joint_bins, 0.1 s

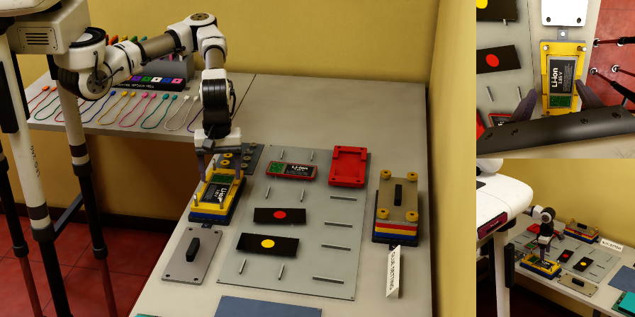R joints -52 94 92 133 88 86 1, 583 -89 85, 1 0 -100, -99 -15 -1, 75. Torso joints 630. Base. Camera 826 -1416 929, -13 85 -51, 99 12 -4

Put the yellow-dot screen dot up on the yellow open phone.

141 128 128 116 126 128 106 173 128 128 128 128
